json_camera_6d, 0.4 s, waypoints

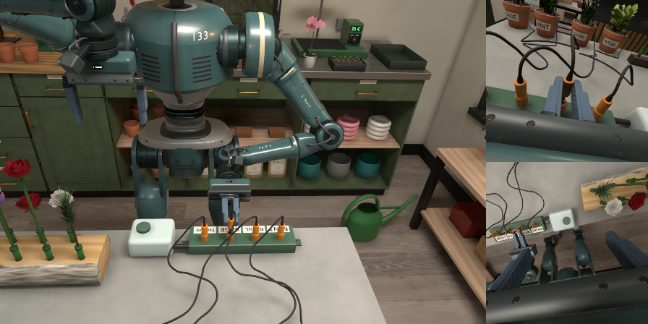R -252 -87 703, -4 83 56, -100 0 -7, 110. L -31 148 932, 6 75 -66, -100 0 -8, 14. Base. Camera 1562, 4 -83 -56
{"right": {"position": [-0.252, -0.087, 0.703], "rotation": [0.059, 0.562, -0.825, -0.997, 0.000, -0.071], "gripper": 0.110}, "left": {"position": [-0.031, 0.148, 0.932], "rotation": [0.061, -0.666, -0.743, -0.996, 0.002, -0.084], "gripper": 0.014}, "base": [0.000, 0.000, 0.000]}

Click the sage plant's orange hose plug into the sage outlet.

{"right": {"position": [-0.252, -0.087, 0.703], "rotation": [0.059, 0.562, -0.825, -0.997, 0.000, -0.071], "gripper": 0.110}, "left": {"position": [-0.031, 0.160, 0.941], "rotation": [0.064, -0.657, -0.752, -0.996, 0.001, -0.086], "gripper": 0.000}, "base": [0.000, 0.000, 0.000]}
